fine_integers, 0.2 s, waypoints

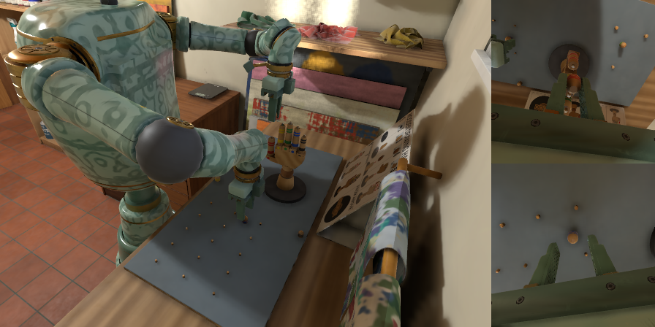R 394 -116 62, 0 0 -100, 29 96 0, 41. L 433 81 265, -1 0 -100, 29 96 0, 19. Base. Camera 483 -671 617, -14 81 -58, 98 19 4
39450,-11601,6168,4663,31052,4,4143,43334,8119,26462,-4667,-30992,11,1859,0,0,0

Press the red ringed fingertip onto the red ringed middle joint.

39453,-11693,6024,4665,31050,5,4143,43389,8117,26317,-4655,-30998,7,83,15,-14,0
